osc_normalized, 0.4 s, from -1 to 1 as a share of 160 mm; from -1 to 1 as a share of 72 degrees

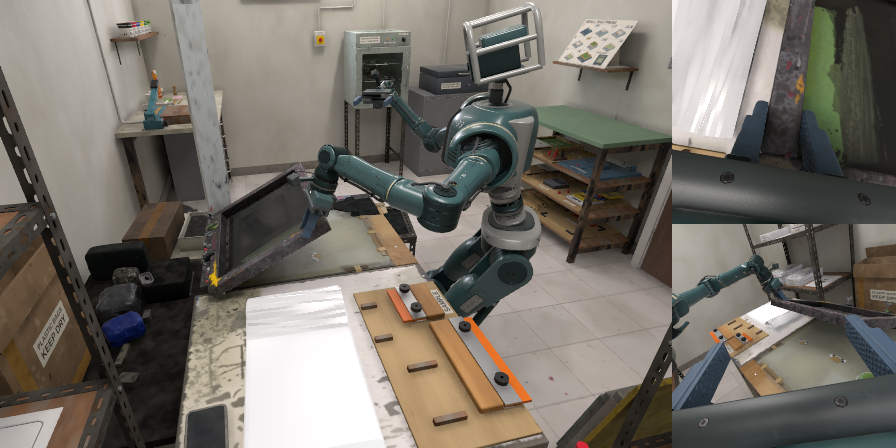R 467 -229 375, 7 100 -7, 100 -8 -5, 110. L 468 453 181, 33 19 -93, 51 -86 0, 31. Base. Camera 87 1324 701, 28 -84 -47, -95 -31 -2

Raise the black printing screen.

[0.000, 0.000, 0.000, 0.000, 0.000, 0.000, -1.00, 0.237, 0.149, 0.354, -0.047, 0.081, 0.007, 1.00, 0.000, 0.000, 0.000]
